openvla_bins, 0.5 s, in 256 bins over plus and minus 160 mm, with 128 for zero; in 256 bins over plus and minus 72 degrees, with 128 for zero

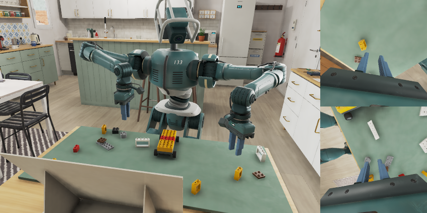R -156 43 980, -1 93 36, -25 34 -90, 25. L 279 160 802, 0 93 37, -33 -35 88, 29. Base. Camera 546, 1 -93 -36

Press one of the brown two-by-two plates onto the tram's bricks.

123 125 130 128 128 128 202 128 128 128 128 128 128 68 128 128 128
